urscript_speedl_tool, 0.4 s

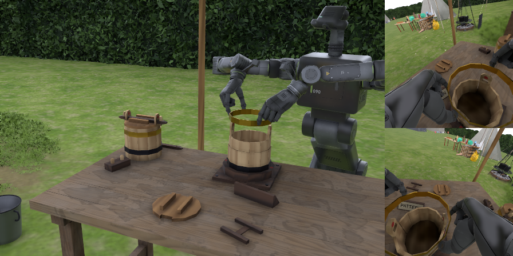R 181 386 1431, 24 91 -33, -81 0 -59, 45, tips 11 5 124, 14 85 125, 6 43 73, -9 40 64, -21 39 59. L 277 387 1303, -25 90 35, 80 0 59, 38, tips 10 -11 124, 13 -84 125, 6 -44 73, -10 -41 65, -21 -39 58. Base. Camera 638, 0 31 95, 100 0 0

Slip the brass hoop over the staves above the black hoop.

speedl(in_tool([-0.001, 0.001, 0.021, -0.03, -0.06, -0.02]), a=5) # right
rq_move(143) # right
set_thumb([0.000, 0.000, 0.000]) # right
set_index([0.000, 0.000, 0.000]) # right
set_middle([0.000, 0.000, 0.000]) # right
set_ring([0.000, 0.000, 0.000]) # right
set_little([0.000, 0.000, 0.000]) # right
speedl(in_tool([-0.020, 0.003, 0.024, 0.06, 0.08, 0.00]), a=5) # left
rq_move(159) # left
set_thumb([0.000, 0.000, 0.000]) # left
set_index([0.000, 0.000, 0.000]) # left
set_middle([0.000, 0.000, 0.000]) # left
set_ring([0.000, 0.000, 0.000]) # left
set_little([0.000, 0.000, 0.000]) # left
set_base([0.000, 0.000, 0.000])
